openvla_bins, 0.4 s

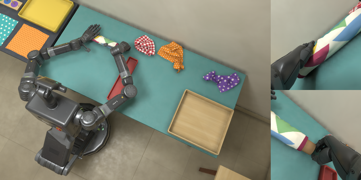R -98 -315 1743, 0 28 96, 44 -86 25, 14, tips 15 32 124, 21 61 125, 4 61 126, -12 62 122, -28 64 109. L -337 -435 1822, 25 -8 96, -53 82 21, 27, tips 50 -106 74, 26 -141 100, 4 -153 102, -17 -145 97, -40 -123 85. Base. Camera 1626, 1 -28 -96

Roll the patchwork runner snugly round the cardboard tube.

133 128 124 128 128 128 50 128 126 129 129 130 129 128 130 128 128 130 128 128 129 128 128 128 128 128 128 128 73 128 128 128 128 128 128 128 128 128 128 128 128 128 128 128 128 128 128
